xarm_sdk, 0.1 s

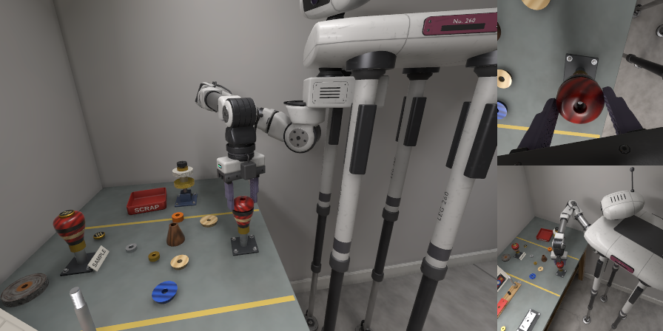R 401 250 142, 0 0 -100, -77 -64 0, 57. Base. Camera 300 753 421, 15 -93 -33, -99 -16 -2
arm.set_servo_cartesian([401.2, 249.6, 141.9, -180.0, 0.0, -50.6])
arm.set_gripper_position(441)
base.move(0.0, 0.0, 0.0)

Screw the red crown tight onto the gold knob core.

arm.set_servo_cartesian([400.9, 250.5, 141.9, -180.0, 0.0, -77.1])
arm.set_gripper_position(359)
base.move(0.0, 0.1, 0.0)
